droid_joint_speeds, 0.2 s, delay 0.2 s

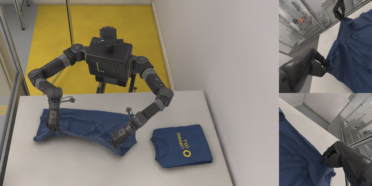R joints 94 36 -62 91 59 -84 38, 633 -161 947, 4 0 -100, 99 17 4, 0, tips 15 42 125, 21 55 126, 2 51 125, -13 47 121, -28 49 109. L joints 105 40 -76 66 106 -69 -29, 657 200 968, 6 -8 -99, -58 81 -10, 0, tips 14 -36 125, 21 -49 125, 6 -49 126, -12 -47 122, -27 -49 109. Torso joints 170. Base. Camera 1531 393 2465, -65 -7 -76, -19 98 8

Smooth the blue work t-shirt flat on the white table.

[-0.05, 0.00, -0.01, 0.01, -0.04, 0.04, 0.01, 1.00, 0.000, 0.000, 0.000, 0.000, 0.000, 0.000, 0.000, 0.000, 0.000, 0.000, 0.000, 0.000, 0.000, 0.000, 0.000, -0.01, 0.00, 0.01, 0.01, 0.02, -0.02, -0.04, 1.00, 0.000, 0.000, 0.000, 0.000, 0.000, 0.000, 0.000, 0.000, 0.000, 0.000, 0.000, 0.000, 0.000, 0.000, 0.000, 0.000, 0.000, 0.000, 0.00]
